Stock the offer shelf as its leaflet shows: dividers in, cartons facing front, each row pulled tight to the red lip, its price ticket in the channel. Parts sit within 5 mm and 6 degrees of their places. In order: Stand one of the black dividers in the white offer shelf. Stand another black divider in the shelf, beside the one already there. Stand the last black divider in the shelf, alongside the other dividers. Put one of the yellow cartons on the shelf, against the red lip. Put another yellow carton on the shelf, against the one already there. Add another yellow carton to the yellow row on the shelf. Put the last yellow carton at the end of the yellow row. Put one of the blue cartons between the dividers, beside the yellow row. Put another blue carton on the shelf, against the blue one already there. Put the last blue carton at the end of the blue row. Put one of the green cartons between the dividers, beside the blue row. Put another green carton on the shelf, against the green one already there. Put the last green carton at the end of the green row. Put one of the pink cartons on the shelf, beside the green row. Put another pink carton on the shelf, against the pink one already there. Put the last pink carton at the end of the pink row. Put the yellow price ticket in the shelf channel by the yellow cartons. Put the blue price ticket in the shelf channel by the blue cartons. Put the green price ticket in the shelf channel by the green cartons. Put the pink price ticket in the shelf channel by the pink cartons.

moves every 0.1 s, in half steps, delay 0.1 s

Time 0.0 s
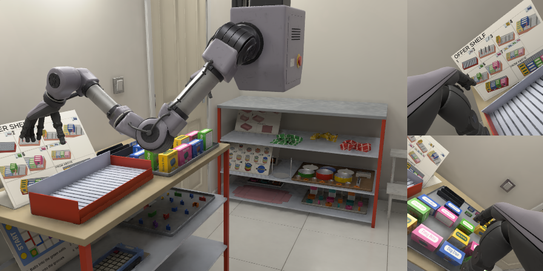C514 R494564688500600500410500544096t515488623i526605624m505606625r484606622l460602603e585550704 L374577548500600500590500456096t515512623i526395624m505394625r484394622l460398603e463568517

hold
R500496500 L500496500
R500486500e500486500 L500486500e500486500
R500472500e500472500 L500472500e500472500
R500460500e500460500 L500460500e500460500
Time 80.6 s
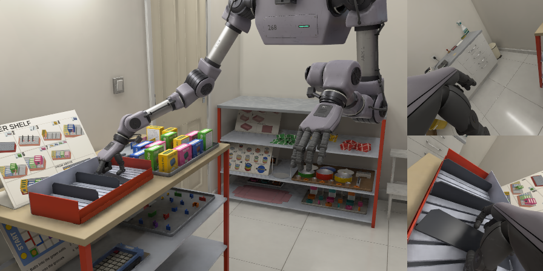C514 R408630602500600501422500437028t515517610i523576611m505544566r488541559l473539553e495544635 L563573473500600500573500569096t515512623i526395624m505394625r484394622l460398603e628555546

R500502500m500500502r500500502l500500502
Rt500499501i500502501m500500503r500499503
Rt500499500i500502500m500500503l500499503
Rm500500503r500500503
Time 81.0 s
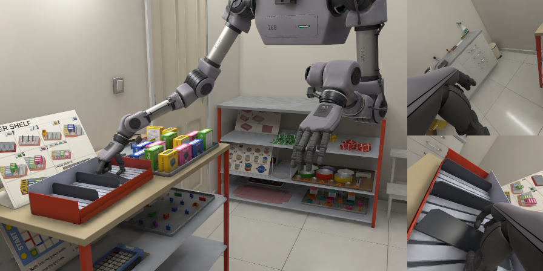C514 R408630602500600501422500437030t515516610i524577611m505544569r489541561l473538555e495544634 L563573473500600500573500569096t515512623i526395624m505394625r484394622l460398603e628555546

R500502500m500500503r500500503l500499502
Rt500499500i500501501l500500502
R500502500m500500502
hold
hold
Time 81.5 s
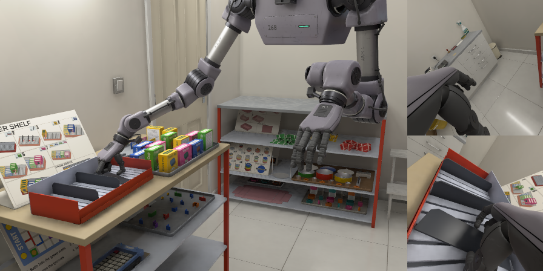C514 R408630602500600501422500437030t515515610i524577611m505544573r489541565l473538558e495544634 L563573473500600500573500569096t515512623i526395624m505394625r484394622l460398603e628555546

Rr500500501
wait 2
Rt500502499i500498499
Rt500505499i499496499m500500497r500500497l500500498
hold
R500502500t500503499i500498499m500500497r500500497l500500498
Rt500500499i500501499m500500497r500501497l500500498
Ri500501500m500499500r500500499l500500499
Rm500500502r500500502l500500501
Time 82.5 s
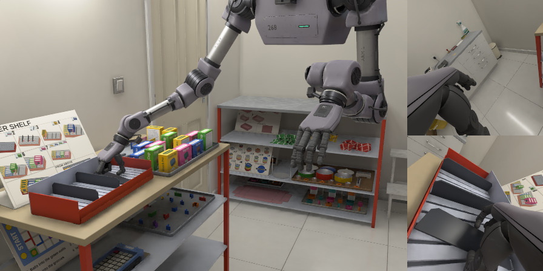C514 R408631602500600501422500437029t515516608i524577609m505544569r488541561l473538555e495544634 L563573473500600500573500569096t515512623i526395624m505394625r484394622l460398603e628555546

R500502500m500500503r500499503l500500502
Rm500500503r500500503l500500502
Rl500500502
Rr500500501
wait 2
Rt501502500i500498500
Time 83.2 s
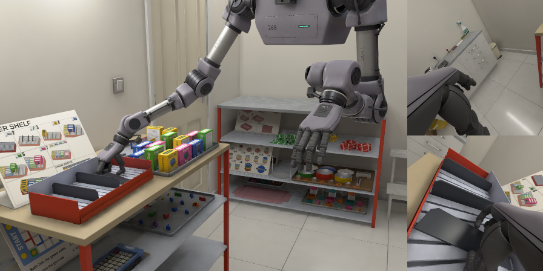C514 R408631602500600501422500437028t515516608i524576609m505543573r489540565l473538558e495544634 L563573473500600500573500569096t515512623i526395624m505394625r484394622l460398603e628555546

Rt501504499i500496499m500500498r500500498l500500498
Rm500500497r500500497
R502504500t500506499i499495499m500500497l500500498
Rt500505500m500500497r500500497l500500498
R502502500m500500497r500500497l500500498
Rm500500497r500501498l500500498
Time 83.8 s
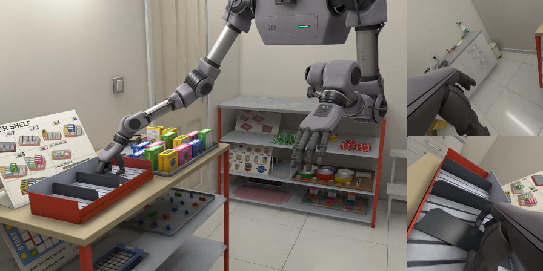C514 R408631602500600501422500437027t515517608i524575609m505543568r489540560l473538555e495544634 L563573473500600500573500569096t515512623i526395624m505394625r484394622l460398603e628555546

hold
hold
R500494500m500501499r500501499l500501499
R500488500
R500482500
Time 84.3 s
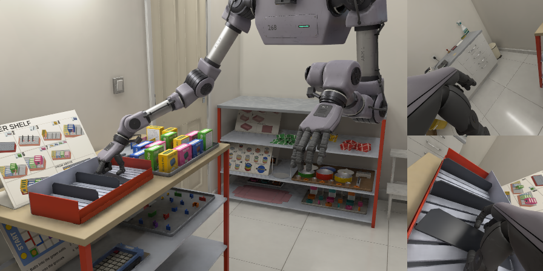C514 R408630602500600501422500437027t515517608i523575609m505544566r488542559l473539554e496544635 L563573473500600500573500569096t515512623i526395624m505394625r484394622l460398603e628555546

R500480500t501506499i500494499m500500499r500500499l500501499
R502482500
R502480500m500501498r500501498l500501498
R504474499
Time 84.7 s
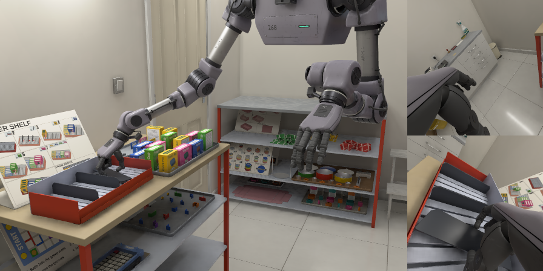C514 R408627602500600501422500437027t515517609i523575610m505544565r488542558l472540553e497544638 L563573473500600500573500569096t515512623i526395624m505394625r484394622l460398603e628555546

R504466499
R502458498
R504456497
R504460497
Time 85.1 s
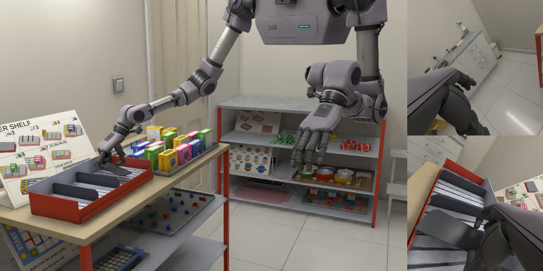C514 R409620602500600501422500438028t515517609i523575610m505545563r488543556l472540551e499544643 L563573473500600500573500569096t515512623i526395624m505394625r484394622l460398603e628555546

R502466500
R502480500
hold
R500500500
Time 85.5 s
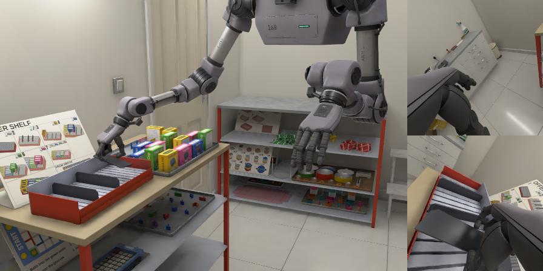C514 R409613601500600501422500437028t515517609i523575610m505545563r488543556l472540551e500543647 L563573473500600500573500569096t515512623i526395624m505394625r484394622l460398603e628555546

hold
hold
hold
R512500510500486500500
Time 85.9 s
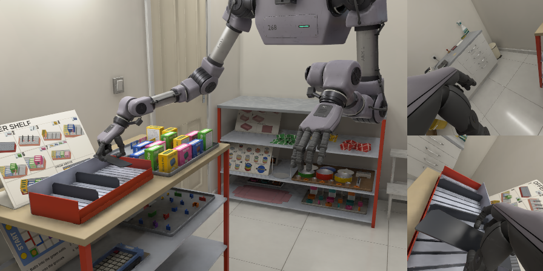C514 R409613601500600501422500437028t515517609i523575610m505545563r488543556l472540551e500543647 L563573473500600500573500569096t515512623i526395624m505394625r484394622l460398603e628555546

R529498521498472498500
R546498535498456498500
R558498543500444498500
R565498548500438498500
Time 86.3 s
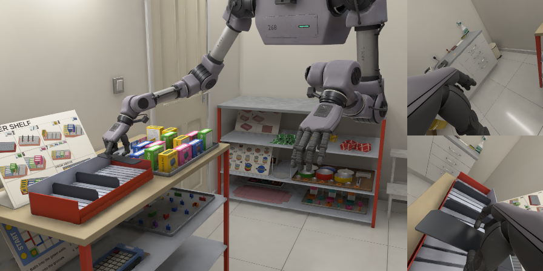C514 R416612607500600500439500421028t515517609i523575610m505545563r488543556l472540551e500540656 L563573473500600500573500569096t515512623i526395624m505394625r484394622l460398603e628555546

R565498548498436498500
R565498548498436498500
R565498546499436496500
R567498547499436496500
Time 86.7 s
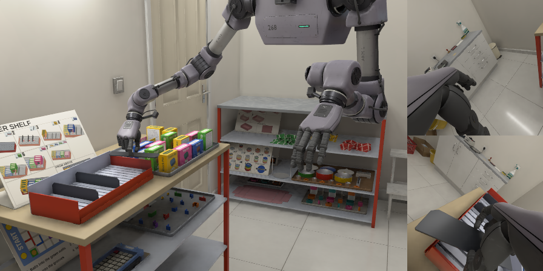C514 R432612618500600501486501401028t515517609i523575610m505545563r488543556l472540551e498528672 L563573473500600500573500569096t515512623i526395624m505394625r484394622l460398603e628555546

R567498547499434496500
R567498549499434496500
R565498548499436496500
R565498548500436498500
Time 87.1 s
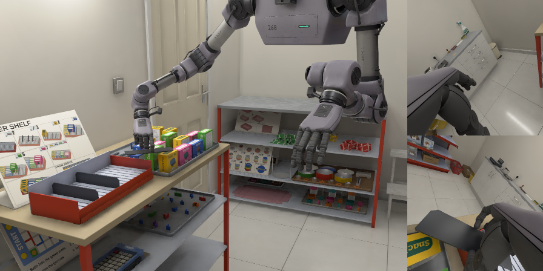C514 R444612627501600501528500404028t515517609i523575610m505545563r488543556l472540551e497523676 L563573473500600500573500569096t515512623i526395624m505394625r484394622l460398603e628555546

R567498547500436498500
R567498547502436498500
R563498546502440498500
R550498536502452498500
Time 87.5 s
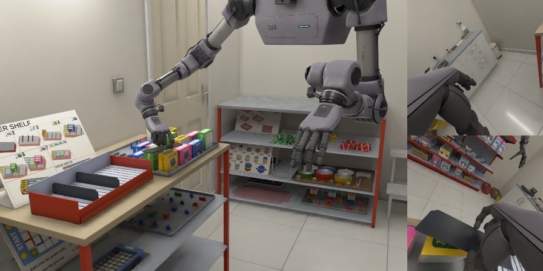C514 R457611637501600501567500426028t515517609i523575610m505545563r488543556l472540551e498520681 L563573473500600500573500569096t515512623i526395624m505394625r484394622l460398603e628555546

R536498527502464498500
R519500514502480498500
hold
hold
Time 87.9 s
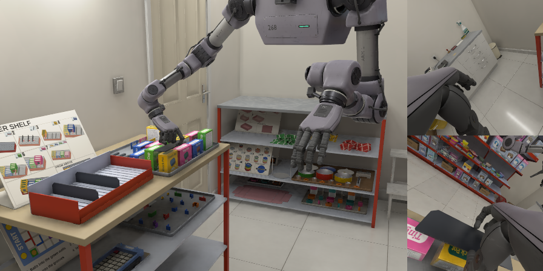C514 R464611642501600502582500443028t515517609i523575610m505545563r488543556l472540551e500518683 L563573473500600500573500569096t515512623i526395624m505394625r484394622l460398603e628555546

hold
R498516500503500495500
R496532499505498493500
R499536496
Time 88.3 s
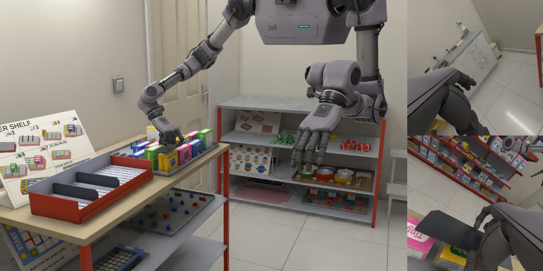C514 R463615642504600504582499443028t515517609i523575610m505545563r488543556l472540551e501524679 L563573473500600500573500569096t515512623i526395624m505394625r484394622l460398603e628555547

R500526498t501505499i500495498m500500499
R500514502t500502500i500498500m500500499
R500504500t500499500i500501500m500500501
R500500498500500500500m500500501
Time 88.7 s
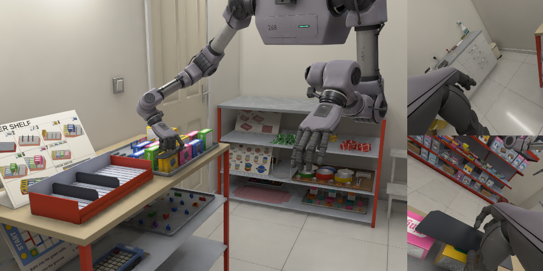C514 R464618642505600504582499444028t515517609i523575610m505545563r488543556l472540551e502528675 L563573473500600500573500569096t515512623i526395624m505394625r484394622l460398603e628555546

Rt500498500i500502500
R500500500t500497501i500503501m500499503r500499503l500499502
Rt500495504i500505504m500499506r500499505l500498505
Rm500498507r500499505l501498506
Rt500498502i500502502m500500506r500499505l500499505
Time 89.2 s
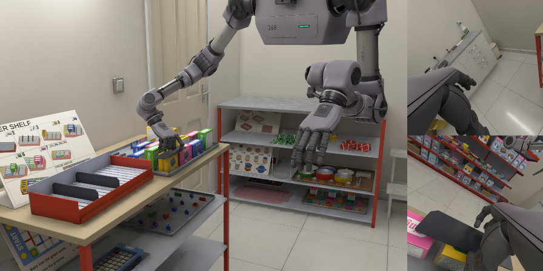C514 R463618642505600504582498443032t515514610i524579612m505544567r488542559l473539553e502528675 L563573473500600500573500569096t515512623i526395624m505394625r484394622l460398603e628555546

Rt500499501m500500504r500499504l500500503
Rt500499501m500500503r500498504l500500502
hold
hold
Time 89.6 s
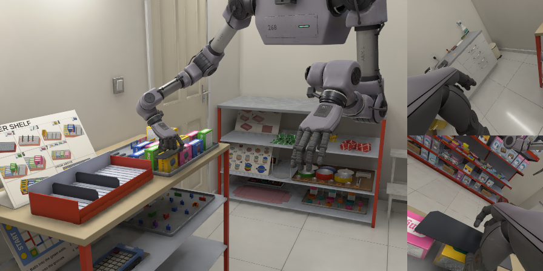C514 R463618642505600504583499444033t515513612i524581614m505543574r489540566l473538559e502528675 L563573473500600500573500569096t515512623i526395624m505394625r484394622l460398603e628555546

R500496500t500498501
R500488500
R500478500
R500472500
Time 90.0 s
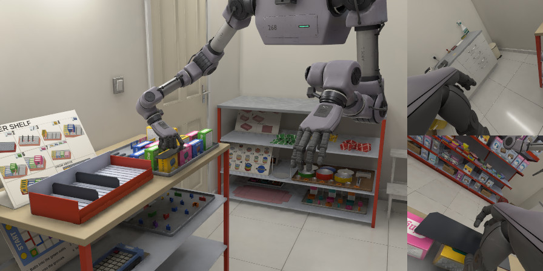C514 R463616641505600504582499443035t515512613i524581614m505543574r489540566l473538559e501527676 L563573473500600500573500569096t515512623i526395624m505394625r484394622l460398603e628555546

R500472500t500501500
R500474500
R500476502
R500478502
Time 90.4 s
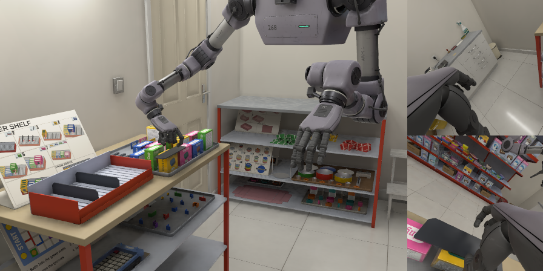C514 R463610641505600504583499444034t515512613i524581614m505543574r489540566l473538559e500521681 L563573473500600500573500569096t515512623i526395624m505394625r484394622l460398603e628555546

R500488500
hold
hold
hold
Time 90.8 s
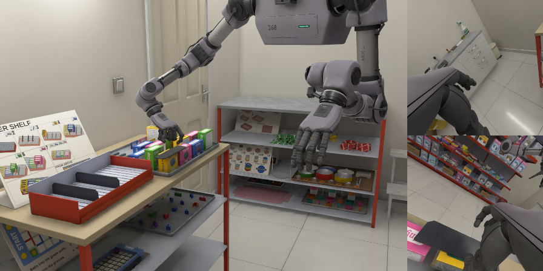C514 R463608642505600504582498443034t515513613i524581614m505543574r489540566l473538559e498517682 L563573473500600500573500569096t515512623i526395624m505394625r484394622l460398603e628555546

hold
Rt500498502i500503504m500500504
Rt500492508i501511510m500502521
Rt500482511i502519511m500523543
Rt500479508i502519506m500555545
Ri501510502m500554529
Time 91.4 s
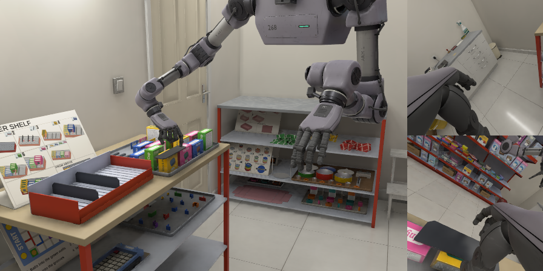C514 R463608642505600504582498443072t515496624i525601625m505564617r489540566l473538559e498518682 L563573473500600500573500569096t515512623i526395624m505394625r484394622l460398603e628555546

Ri500505499m500537509
Rt500497499m500518500
hold
hold
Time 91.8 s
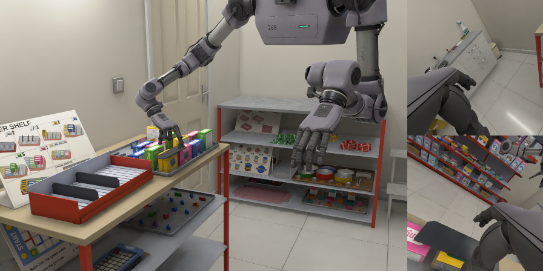C514 R463608642505600504582498443096t515489623i526603625m505605626r489540566l473538559e498518682 L563573473500600500573500569096t515512623i526395624m505394625r484394622l460398603e628555546

R507502496509498512500t500507501i500499500m500498499
R519504492518494529500t500511501i500495500m500493499
R531508490527492541500t500513501i499492500m500490500
R534510485531490551500t500511500i499493499m500489500
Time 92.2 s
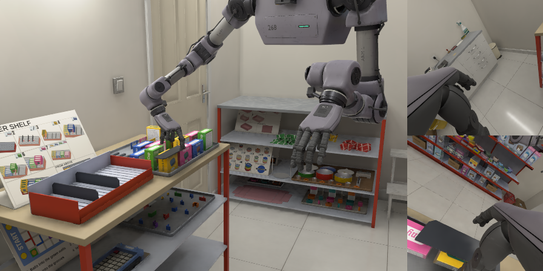C514 R465609641491599513583515447087t515497624i525597627m505601625r489540566l473538559e501516685 L563573473500600500573500569096t515512623i526395624m505394625r484394622l460398603e628555546

R535510481530490555500t500511500i500496498m500489500
R533510481530490557500t500511500i500496499m500489500
R532512485530492557500t500511500i499493499m500489500
R532514487531494559500t500511500i499490500m500489500
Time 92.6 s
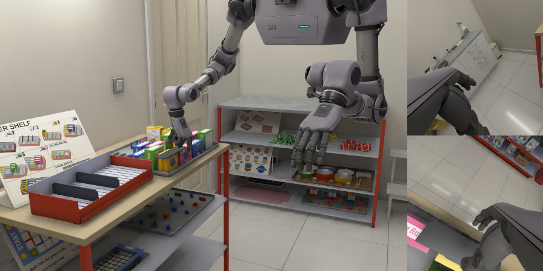C514 R471611638449579533569561461060t515512624i524589625m505585625r489540566l473538559e532533681 L563573473500600500573500569096t515512623i526395624m505394625r484394622l460398603e628555546

R534514489531494561500t500511500i499489500m500489500
R536516488533492562500t500509500i499490500m500489500
R536518488536492564500t500509500i499489500m500489500
R534516485530492555500t500507500i499489500m500493500
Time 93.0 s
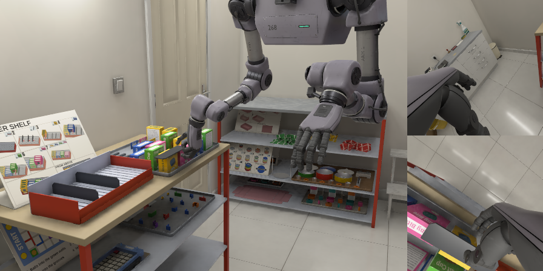C514 R476612637423546543541589478038t515522624i523577625m505573625r489540566l473538559e559543664 L563573473500600500573500569096t515512623i526395624m505394625r484394622l460398603e628555547

R526514486523492542500t500502500i499490500m500495500
R515510493514494526500t500502500i500496500m500497500
R507508496504496511500t500499500m500499500
Rt500505499i500499499m500498499r500501499l500500499
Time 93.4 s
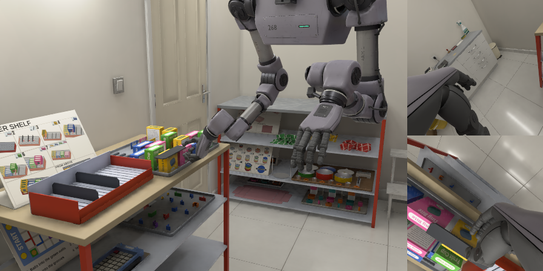C514 R480613635412518544516598492025t515527624i522567625m505566625r489540566l473538559e574543652 L563573473500600500573500569096t515512623i526395624m505394625r484394622l460398603e628555546

R500502500t500501500i500498500m500499500r500501500l500500501
Rt500502500i500499500l500500501
R489508504t500505499i500497500m500497500r500500499l500500499
R476518511502498500500t500500501i500499500m500500501r500499500l500499500
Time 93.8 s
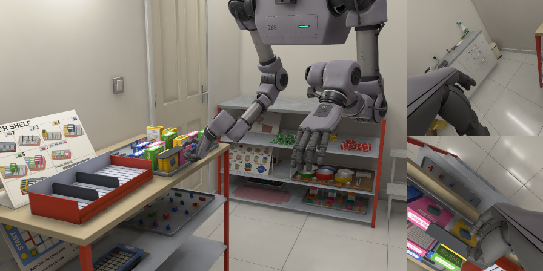C514 R480614635412518544516598492022t515529624i522566625m505565625r489541566l473538560e574543652 L563573473500600500573500569096t515512623i526395624m505394625r484394622l460398603e628555546

R464518516t500499500
R465514518m500501500r500500501l500500501
R465510518i500501500
R468508515t500499500
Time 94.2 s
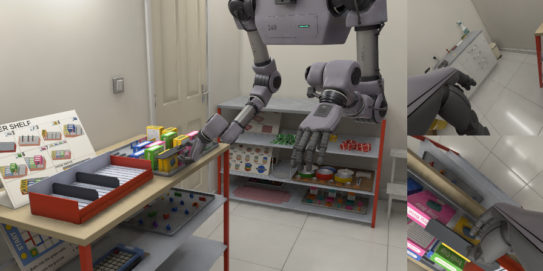C514 R473617638411517543516598493021t515529624i522565625m505565625r489540566l473537560e567545655 L563573473500600500573500569096t515512623i526395624m505394625r484394622l460398603e628555546

R480504510
R493502506
hold
hold
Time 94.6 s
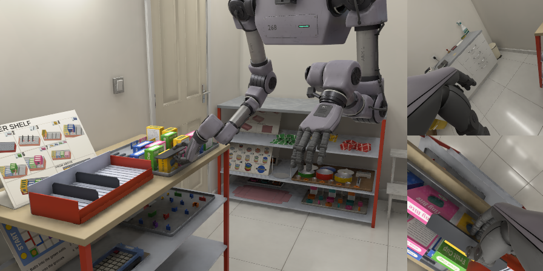C514 R469618640411518543516598493022t515528624i522566625m505565625r489540566l473538560e562546657 L563573473500600500573500569096t515512623i526395624m505394625r484394622l460398603e628555546

Rt500503500i500497500m500496500
Rt500504500i500496500
Rt500504500m500496500
Rt500504500i500496500m500495500
Rt500503500i500496500
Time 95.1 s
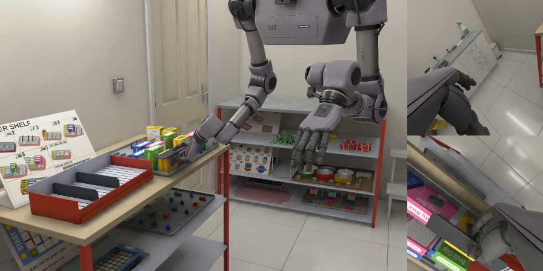C514 R469618640411518543516598493014t515532624i522562625m505561625r489540566l473538560e562546656 L563573473500600500573500569096t515512623i526395624m505394625r484394622l460398603e628555546

Rt500503500i500496500m500495500
Rt500503500i500496500m500495500
Rt500504500i500496500m500495500
Ri500495500m500495500
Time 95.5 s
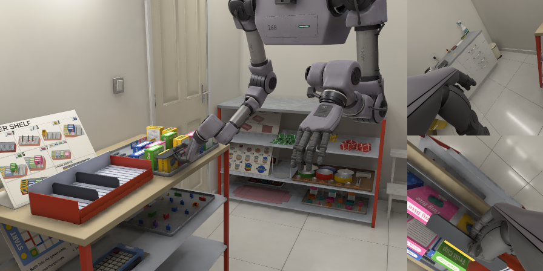C514 R469618640411518543516598493006t515535624i521558625m505555625r489540566l473538560e562546656 L563573473500600500573500569096t515512623i526395624m505394625r484394622l460398603e628555546

Rt500504500i500495500m500499500
Rt500501500i500498500m500499499
Rt501507498i500498499m500496498r500500499l500500499
Rt501514495i500495497m500492496r500500497l500500497
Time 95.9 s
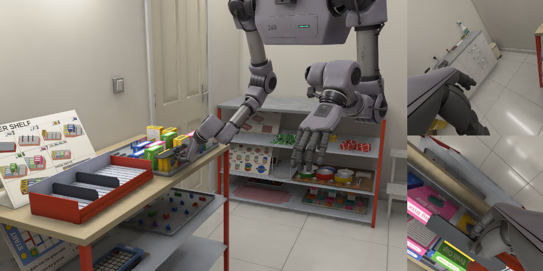C514 R469618640411518543516598493002t515537625i521554626m505554626r489540566l473538560e562546656 L563573473500600500573500569096t515512623i526395624m505394625r484394622l460398603e628555546

Rt502517493i499493496m500491495
Rr500500497
Rt502516494i499492497m500490495r500500497l500500498
Rl500500498
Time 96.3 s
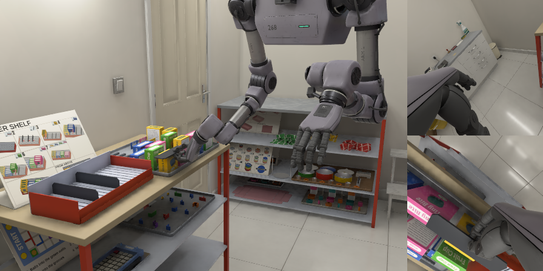C514 R469618640411518543516598493000t515539624i521553624m505553625r489540563l473538557e562546656 L563573473500600500573500569096t515512623i526395624m505394625r484394622l460398603e628555546

Rr500500497l500500498
Rr500501497l500500498
R500496500
R500492500m500491496r500501497l500501498
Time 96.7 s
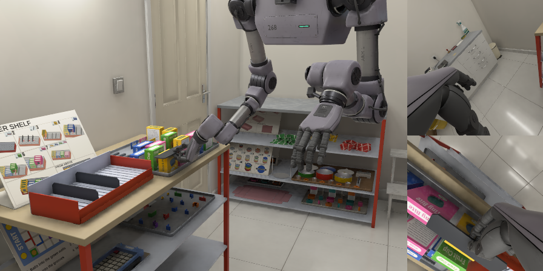C514 R469618640411518543516598493000t515539624i521553625m505552625r488541559l473538554e562546656 L563573473500600500573500569096t515512623i526395624m505394625r484394622l460398603e628555546

R500484500
R500476500
R500468500r500501499l500501498
R500464500
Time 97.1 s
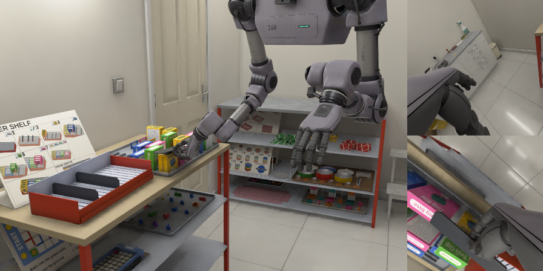C514 R469613640411518543516598493000t515539624i521553625m505552625r488542556l473539552e564545658 L563573473500600500573500569096t515512623i526395624m505394625r484394622l460398603e628555546

R500462500
R498462500500500500500
R498474500
R500488500
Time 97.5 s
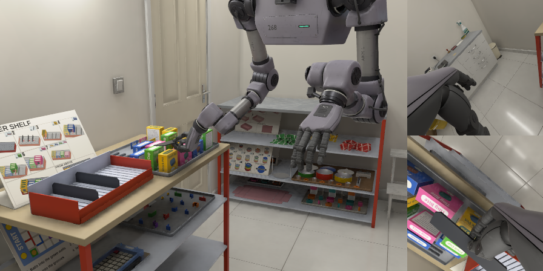C514 R469606640411518543516598492000t515538624i521553625m505551625r488542556l472539551e565543660 L563573473500600500573500569096t515512623i526395624m505394625r484394622l460398603e628555546

hold
R500500500
hold
R491494494497506496500
R479486486494514489500
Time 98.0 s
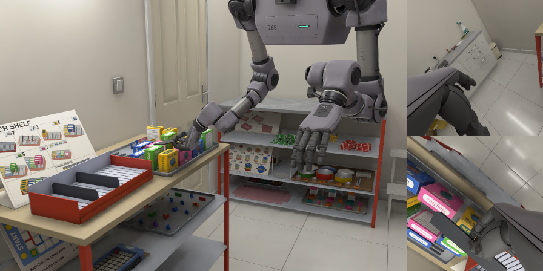C514 R469605640412518543517598492000t515539624i521553625m505551625r488542556l472539551e565543660 L563573473500600500573500569096t515512623i526395624m505394625r484394622l460398603e628555546

R460484474485526479500
R445490462479536468500
R433494455472542463500
R429496453468546464500
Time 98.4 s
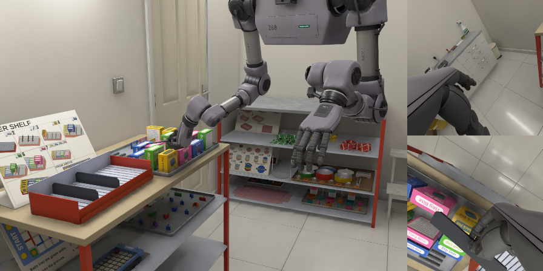C514 R462604635423534554528594480000t515539624i521553625m505551625r488542556l472539551e553548656 L563573473500600500573500569096t515512623i526395624m505394625r484394622l460398603e628555546

R429496455466546466500
R432496457465546469500
R430494459462546473500
R431494461458546476500
